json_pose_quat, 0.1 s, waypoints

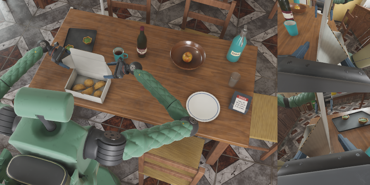R 697 13 174, -6 92 -39, 100 8 2, 92. L 700 273 171, -8 -91 -40, -99 10 -2, 92. Base. Camera -309 -484 1809, 48 13 -87, 27 -96 0
{"right": {"position": [0.697, 0.013, 0.174], "rotation": [0.398, -0.562, -0.616, -0.383], "gripper": 0.092}, "left": {"position": [0.700, 0.273, 0.171], "rotation": [0.402, 0.556, -0.623, 0.375], "gripper": 0.092}, "base": [0.000, 0.000, 0.000]}

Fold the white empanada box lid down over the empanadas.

{"right": {"position": [0.672, 0.064, 0.169], "rotation": [0.403, -0.562, -0.618, -0.373]}, "left": {"position": [0.677, 0.225, 0.166], "rotation": [0.403, 0.560, -0.617, 0.378]}}
